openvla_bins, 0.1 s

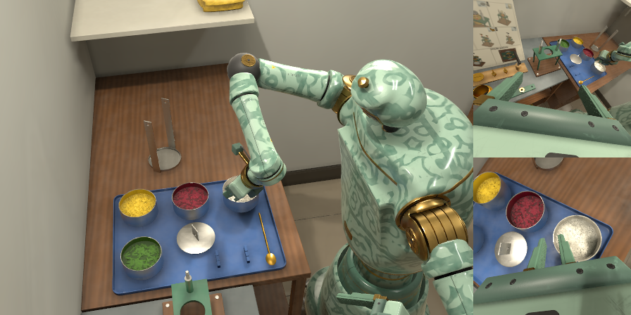R -15 94 1350, -44 34 83, 62 -55 55, 24. L 171 301 840, -72 10 69, 45 -69 57, 110. Base. Camera 1112, -2 -71 -70

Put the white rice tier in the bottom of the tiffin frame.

128 130 131 128 128 128 56 128 128 128 128 128 128 255 128 128 128
